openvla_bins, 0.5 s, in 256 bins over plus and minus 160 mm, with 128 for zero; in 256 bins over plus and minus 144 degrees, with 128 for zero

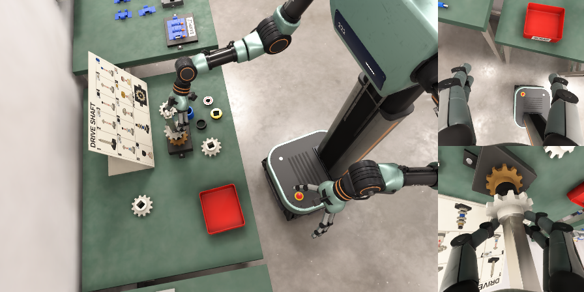R -177 -77 1161, -27 78 56, 70 56 -44, 35, tips 0 -28 145, 12 29 147, -12 21 145. L 271 198 931, -41 51 76, -34 -86 39, 126, tips 0 75 145, 12 -74 147, -12 -74 147. Base. Camera 1155, -7 -39 -92

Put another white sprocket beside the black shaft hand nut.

122 99 58 128 128 128 42 128 128 128 128 128 128 128 128 128 128 128 128 128 128 128 255 128 128 128 128 128 128 128 128 128 128 128 128
